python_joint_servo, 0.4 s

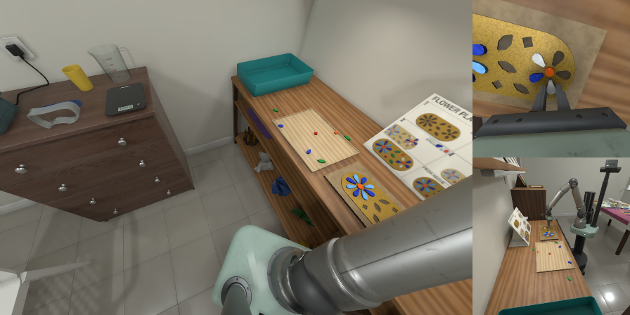R joints 30 22 -23 123 14 37 -36, 302 -317 39, 0 0 -100, -46 -89 0, 18. Torso joints 420. Base. Camera -1 177 640, 52 21 -82, 38 -93 0
arm.servo_j([0.531, 0.389, -0.403, 2.155, 0.250, 0.640, -0.633])
arm.gripper.move(0.018)
torso.move(0.420)
base.move(0.000, 0.000, 0.000)

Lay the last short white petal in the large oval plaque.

arm.servo_j([0.537, 0.405, -0.395, 2.158, 0.260, 0.622, -0.641])
arm.gripper.move(0.014)
